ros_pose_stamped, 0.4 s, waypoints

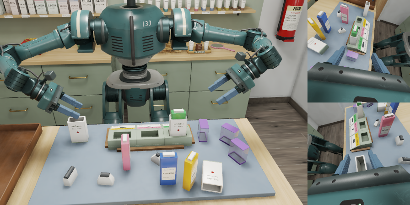R 420 -198 153, -3 79 -61, 100 4 0, 55. L 418 289 196, 4 -79 -61, -100 -5 0, 80. Base. Camera 1181 24 640, -85 5 -52, 6 100 0
right_pose: {position: {x: 0.4204, y: -0.1979, z: 0.1531}, orientation: {x: -0.620, y: -0.648, z: -0.307, w: 0.319}}
right_gripper: {position: 0.0547}
left_pose: {position: {x: 0.4180, y: 0.2894, z: 0.1955}, orientation: {x: 0.650, y: -0.620, z: 0.318, w: 0.304}}
left_gripper: {position: 0.0799}
base: {forward: 0.0000, left: 0.0000, turn_left: 0.000}

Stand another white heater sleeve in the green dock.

right_pose: {position: {x: 0.4180, y: -0.2184, z: 0.1367}, orientation: {x: -0.621, y: -0.651, z: -0.303, w: 0.315}}
left_pose: {position: {x: 0.4183, y: 0.2897, z: 0.1953}, orientation: {x: 0.649, y: -0.621, z: 0.318, w: 0.303}}
base: {forward: -0.0002, left: -0.0002, turn_left: 0.000}
